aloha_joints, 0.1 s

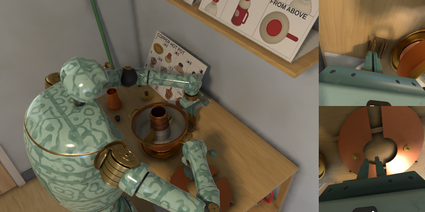R joints 58 58 -74 123 93 -102 -88, 375 -248 68, 2 0 -100, 5 -100 0, 19. L joints 80 1 -80 46 102 -100 -16, 593 38 87, 0 -1 -100, -100 2 0, 2. Torso joints 311. Base. Camera -120 -834 1309, 36 60 -72, 81 -58 -7
[1.392, 0.020, -1.403, 0.804, 1.773, -1.753, -0.273, 0.02, 1.010, 1.016, -1.298, 2.150, 1.628, -1.780, -1.531, 0.18, 0.311, 0.000, 0.000, 0.000]

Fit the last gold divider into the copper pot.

[1.411, 0.032, -1.395, 0.835, 1.797, -1.789, -0.243, 0.00, 1.010, 1.016, -1.298, 2.151, 1.628, -1.780, -1.531, 0.18, 0.311, 0.000, 0.000, 0.000]
